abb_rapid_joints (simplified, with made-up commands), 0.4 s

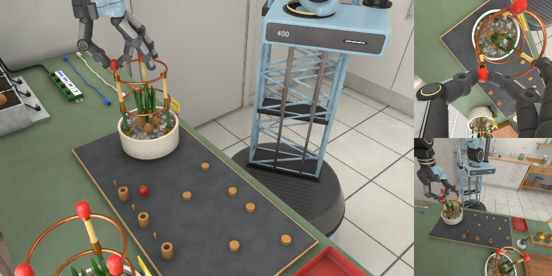R joints 60 29 25 103 -13 53 -141, 540 -416 308, -2 5 -100, -35 94 5, 12, tips 0 -18 174, 30 95 176, 0 16 177, -30 94 177. Torso joints 563. Camera 1207 55 684, -74 -26 -62, -32 95 -1
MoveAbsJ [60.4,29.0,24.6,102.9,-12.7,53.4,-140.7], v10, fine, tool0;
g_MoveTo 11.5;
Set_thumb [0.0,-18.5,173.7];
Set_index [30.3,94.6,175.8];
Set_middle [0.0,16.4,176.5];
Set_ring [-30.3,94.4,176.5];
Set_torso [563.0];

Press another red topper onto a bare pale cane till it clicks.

MoveAbsJ [61.1,29.9,24.9,102.5,-11.9,53.8,-141.7], v20, fine, tool0;
g_MoveTo 0.0;
Set_thumb [0.0,19.0,151.3];
Set_index [30.3,94.7,175.7];
Set_middle [0.0,-38.6,135.2];
Set_ring [-30.3,94.3,176.6];
